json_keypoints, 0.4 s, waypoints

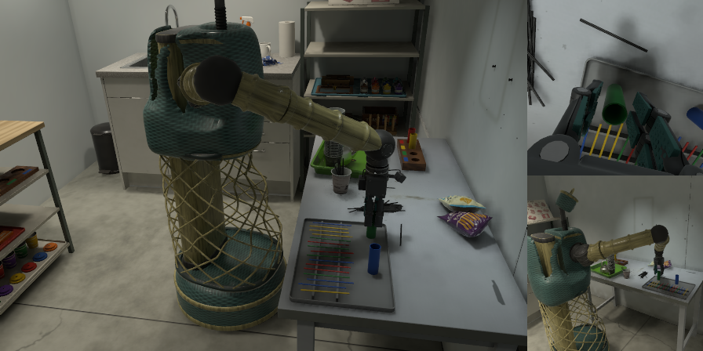R 720 -369 78, 1 0 -100, 22 -98 0, 46. Base. Camera 874 -1502 778, -37 82 -45, 92 39 -4
{"arm": {"points": [718.9, -368.4, 197.9, 712.5, -336.4, 77.8, 727.0, -401.1, 78.1]}, "base": [0.0, 0.0, 0.000]}

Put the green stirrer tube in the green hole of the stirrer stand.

{"arm": {"points": [717.7, -368.2, 198.3, 714.0, -346.4, 78.2, 723.9, -390.5, 78.5]}}
